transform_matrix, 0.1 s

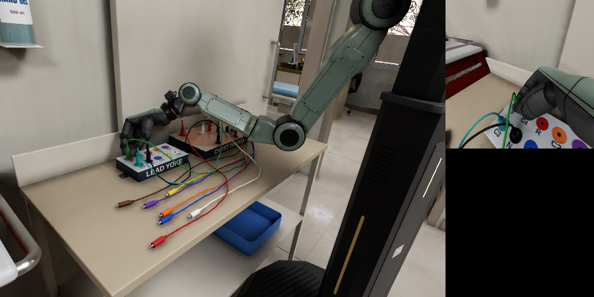R 404 567 60, -40 49 -77, 78 62 -1, 0, tips 21 44 148, 22 69 149, 8 54 76, -13 51 67. Base. Camera -378 748 424, 76 -51 -40, -52 -85 9
matrix: -0.476 0.784 -0.397 0.404 0.610 0.620 0.494 0.567 0.633 -0.007 -0.774 0.060; gripper: 0.000; thumb: 0.021 0.044 0.148; index: 0.022 0.069 0.149; middle: 0.008 0.054 0.076; ring: -0.013 0.051 0.067
base: 0.000 0.000 0.000

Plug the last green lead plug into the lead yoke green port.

matrix: -0.476 0.783 -0.400 0.401 0.619 0.621 0.481 0.567 0.625 -0.019 -0.780 0.048; gripper: 0.001; thumb: 0.025 0.083 0.129; index: 0.030 0.031 0.128; middle: 0.008 0.053 0.076; ring: -0.013 0.051 0.068
